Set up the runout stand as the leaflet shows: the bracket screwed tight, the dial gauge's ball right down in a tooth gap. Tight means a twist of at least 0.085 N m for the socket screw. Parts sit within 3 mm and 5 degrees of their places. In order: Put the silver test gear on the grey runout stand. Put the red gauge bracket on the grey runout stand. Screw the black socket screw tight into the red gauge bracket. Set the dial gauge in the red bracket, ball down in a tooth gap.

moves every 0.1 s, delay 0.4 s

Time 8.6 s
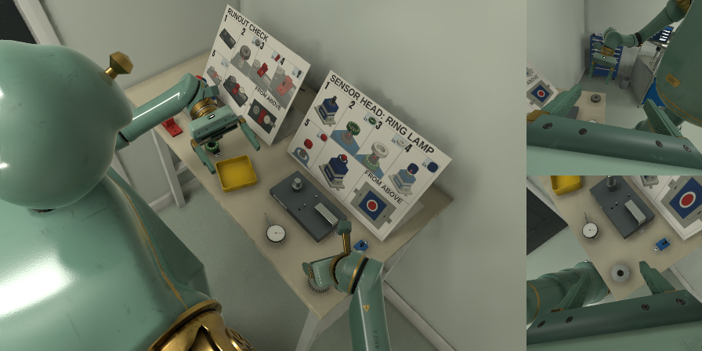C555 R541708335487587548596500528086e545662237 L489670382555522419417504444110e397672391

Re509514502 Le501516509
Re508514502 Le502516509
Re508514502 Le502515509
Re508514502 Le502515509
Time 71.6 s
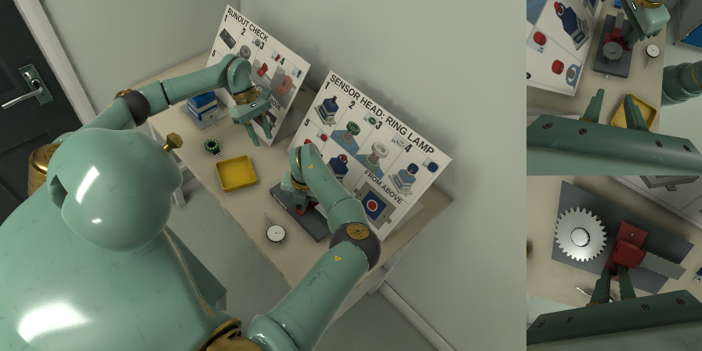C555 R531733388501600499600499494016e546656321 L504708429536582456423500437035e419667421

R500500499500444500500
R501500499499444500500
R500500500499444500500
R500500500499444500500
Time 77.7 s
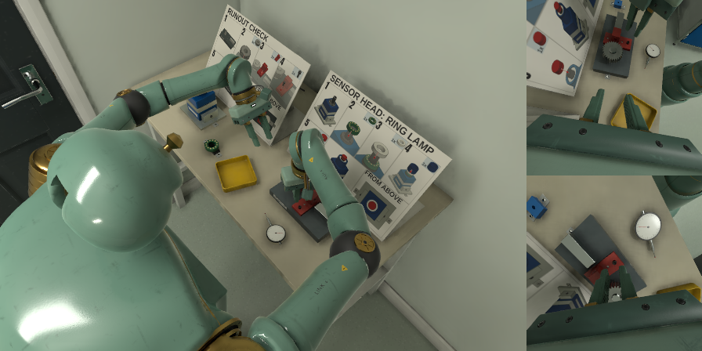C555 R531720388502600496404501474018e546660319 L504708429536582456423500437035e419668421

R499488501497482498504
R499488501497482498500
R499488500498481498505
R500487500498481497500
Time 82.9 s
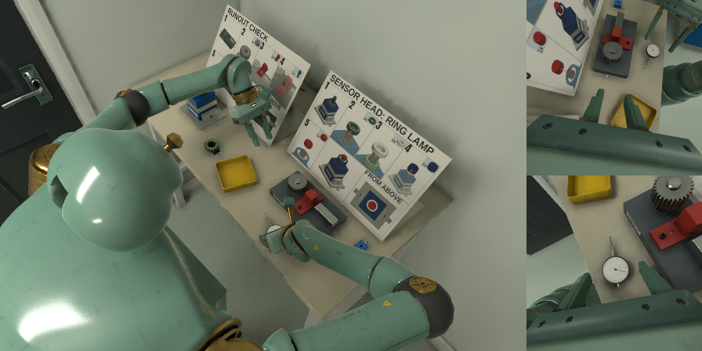C555 R514733368477582552591500541080e567650293 L504708429536582456422500437035e419668422

R499510501
R500505500
hold
hold
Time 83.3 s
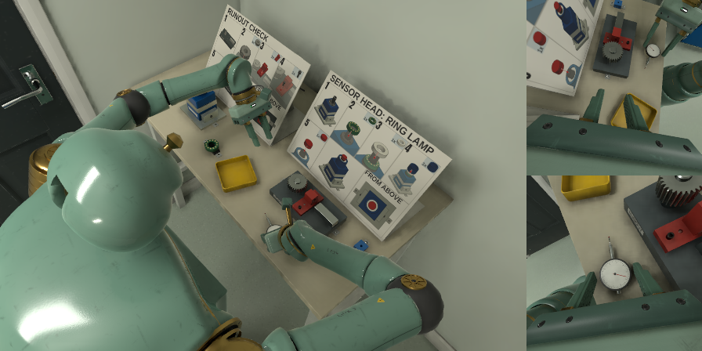C555 R513738371476582552591500541066e566654295 L504708429536582456423500437035e419668422

R500499500500500500460
R500499500500500500460
R500500499501500500460
R499500499501500500490
R499499499500500500490
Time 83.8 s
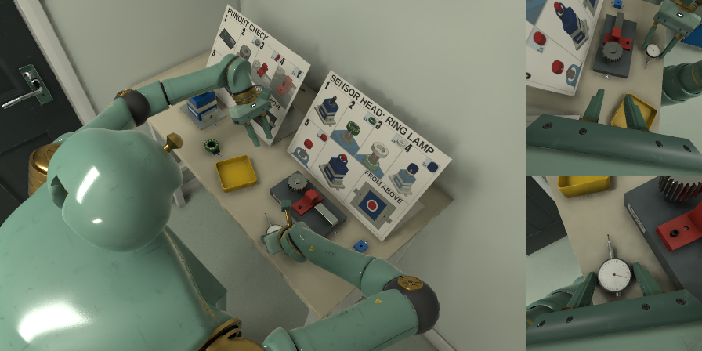C555 R513740371476582552591500541066e565656296 L504708429536582456423500437035e419668422

R499494500500500500490
R500488500500500500500
R500480500e503482501
R500476499e503478501
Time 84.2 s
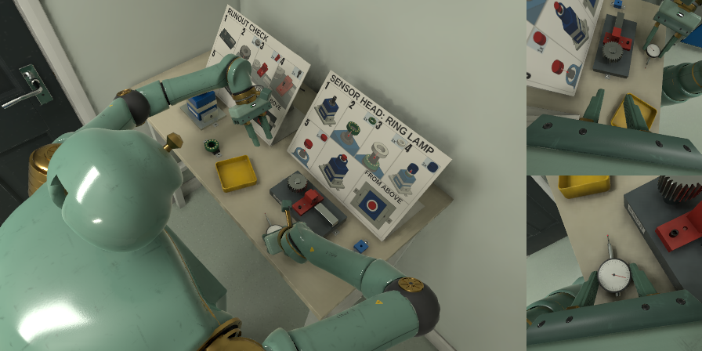C555 R513740371476582553591500541055e565656295 L504708429536582456423500437035e419668421

R499478499
R499485500
R500492500
hold
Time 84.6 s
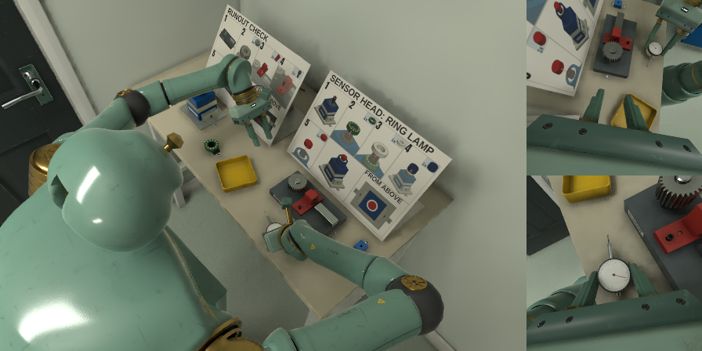C555 R513735371476582552591500541055e566653295 L504708429536582456422500437035e419668422

hold
hold
R503493496500499500500
R508487491500497500500
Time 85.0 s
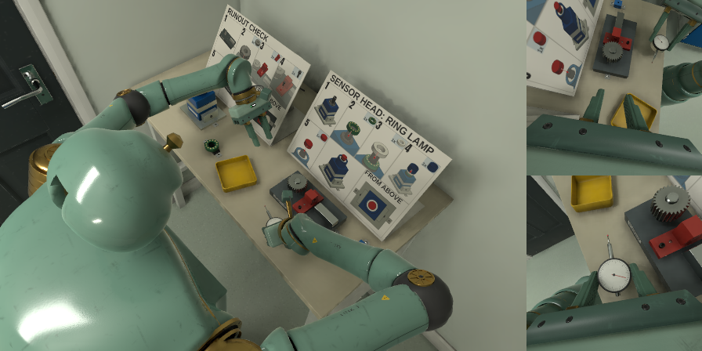C555 R513729371476582552591500541055e567647295 L504708429536582456423500437035e419668421

R521484485500495500500
R533485482500494500500
R542488487500493500500e506473478
R547492495500493499500e505487479
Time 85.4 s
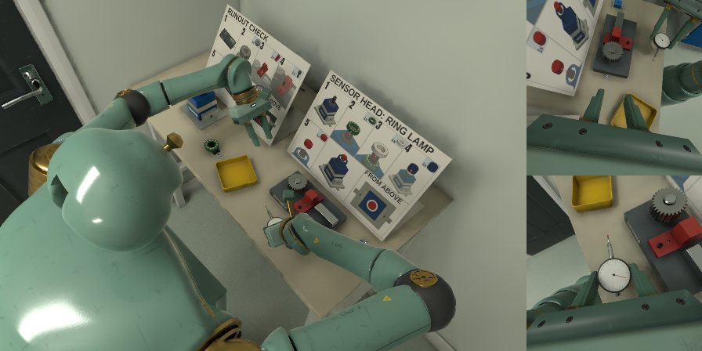C555 R514727370476582552591500542055e567646294 L504708429536582455422500437035e419668421

R550495506500493499500e506509478
R552496513500492500500e505524483
R547500517500492500500
R542504520501493500500
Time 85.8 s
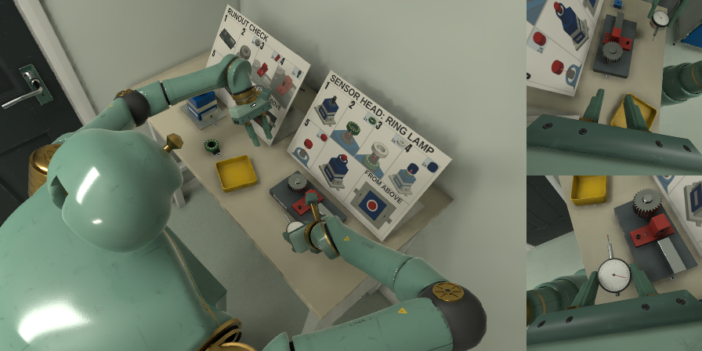C555 R531721364471582549585500552055e571634283 L504708429536582456423500437035e419668422

R529509518501494499500
R517511511501496499500 L499500500
R507508505
hold
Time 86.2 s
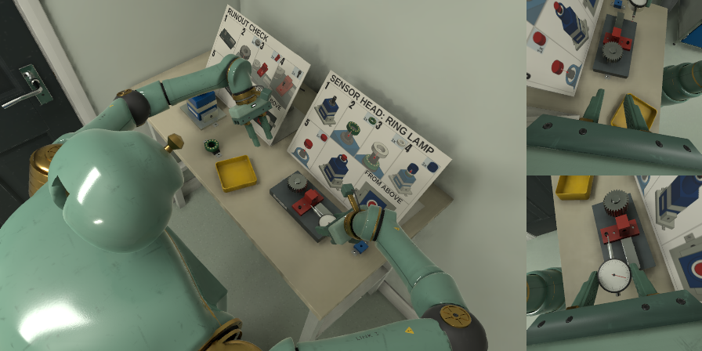C555 R549721369465582545580501560055e572642280 L504708429536582456423500437035e419668422

hold
R499499499500499500500
hold
hold
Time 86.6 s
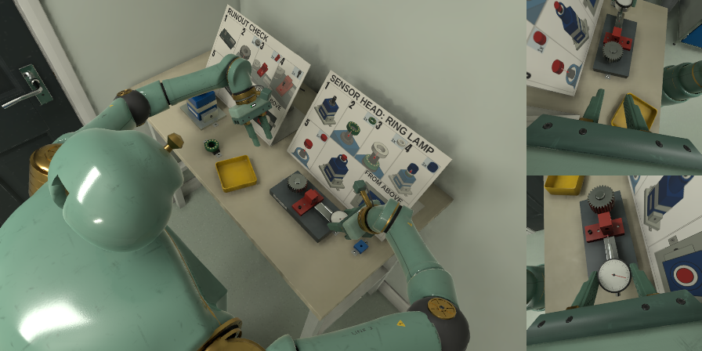C555 R556725374464582544577500564055e571649285 L504708429536582456423500437035e419668422

R496504504
R492508509499501500500
R488507513
R487503515
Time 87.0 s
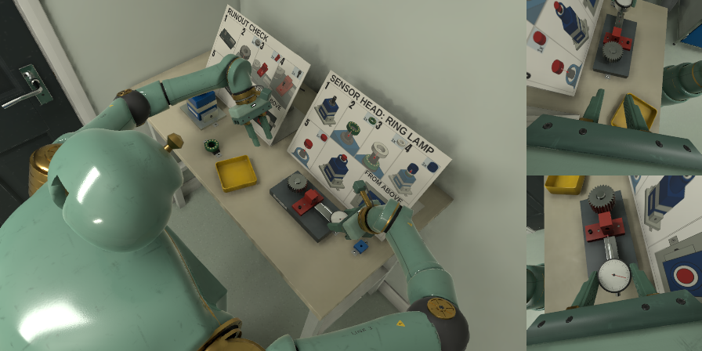C555 R556725374463582544577500564055e571649285 L504708429536582456423500437035e419668422

R490501513
R492499509
R494499506
R496499505
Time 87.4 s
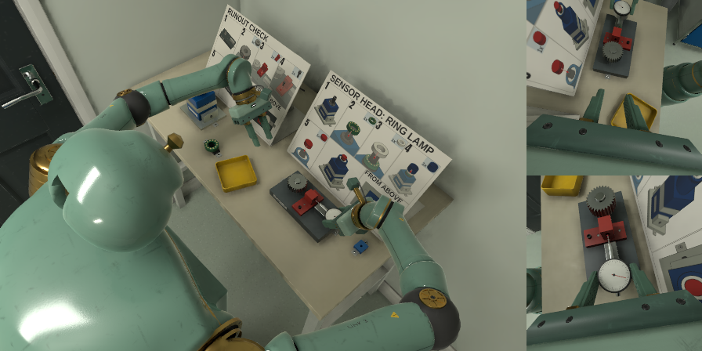C555 R553728378463582543577501564055e569650289 L504708429536582456423500437035e419668422

R497499503
hold
hold
hold
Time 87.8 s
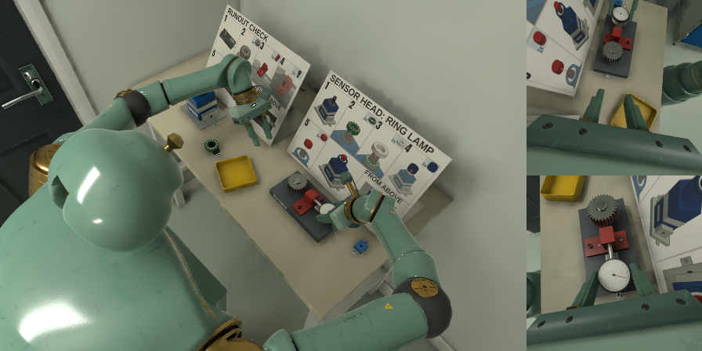C555 R549728382463582543577501564055e567651294 L504708429536582456422500437035e419668422

R496499504
R493499509
R492499510
R493499508
R495499506
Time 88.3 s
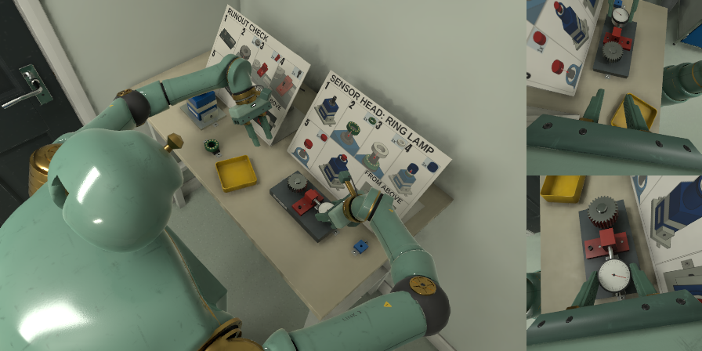C555 R549728383463582543577501564055e567651295 L504708429536582456423500437035e419668422

R496499505
hold
hold
hold
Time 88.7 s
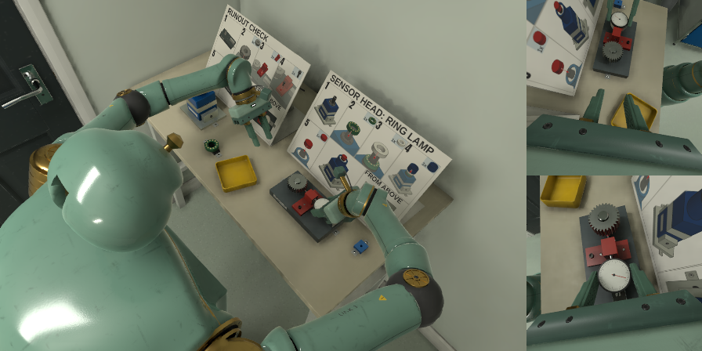C555 R546728386463582543577501564055e565651298 L504708429536582456423500437035e419668422

R499498501
R500499500501500500514
hold
hold
hold
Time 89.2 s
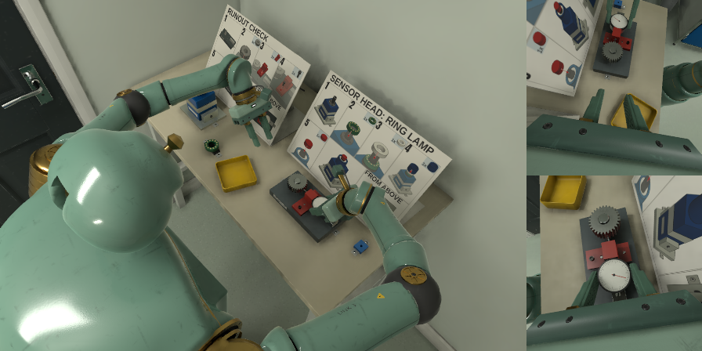C555 R545728387463582543577501564055e565652298 L504708429536582456422500437035e419668422

R500498499
R500492499
R500484499
R502472497
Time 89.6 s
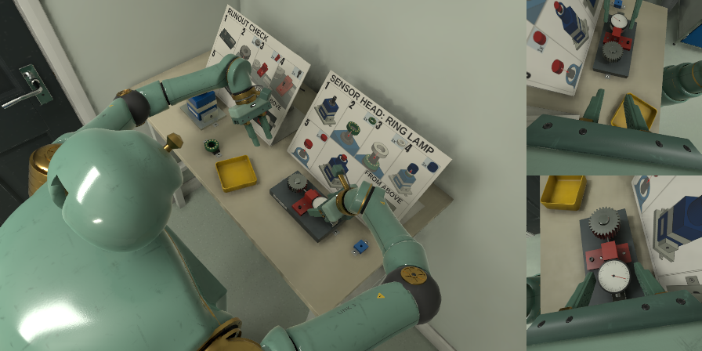C555 R545728387463582544577500564069e565652298 L504708429536582456423500437035e419668422

R504462494
R506458492
R506461491
R504470494e503481491
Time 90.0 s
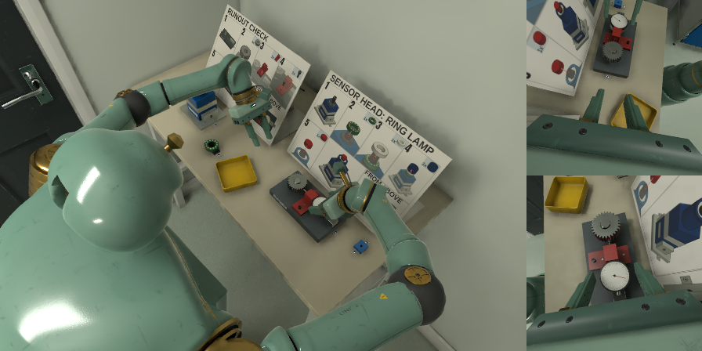C555 R545723387463582544577500564069e566650298 L504708429536582456423500437035e419668422

R503480496e501486496
R501490498
hold
hold
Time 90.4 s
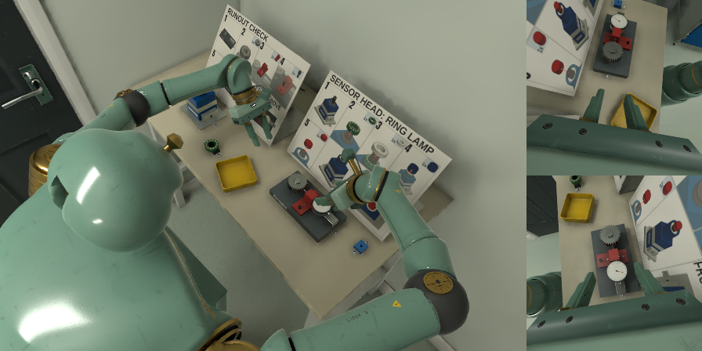C555 R548706384464582544577500564069e569638291 L504708429536582456423500437035e419668422

hold
hold
hold
hold
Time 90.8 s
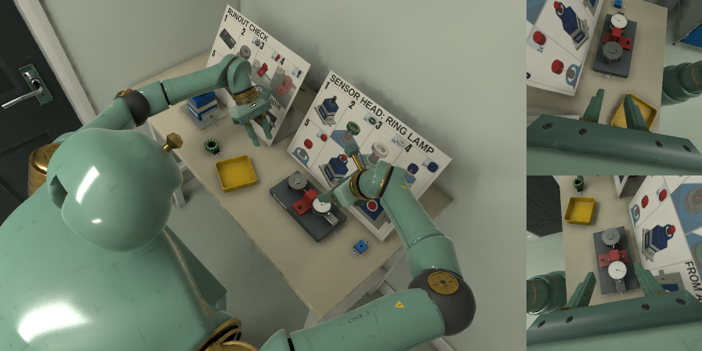C555 R548703383463582544577500564069e569636291 L504708429536582456423500437035e419668421

hold
hold
hold
hold
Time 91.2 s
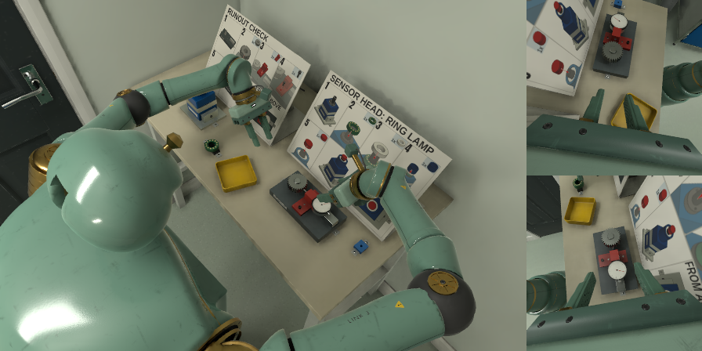C555 R548703383463582544577500564069e569636291 L504708429536582456422500437035e419668421

hold
hold
hold
hold
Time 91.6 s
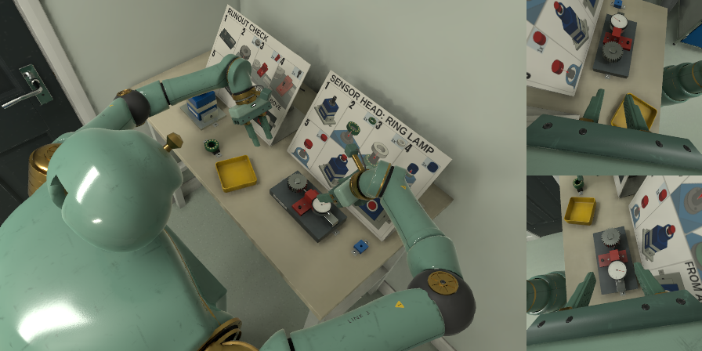C555 R548703383463582544577500564069e569636291 L504708429536582456422500437035e419668421

done
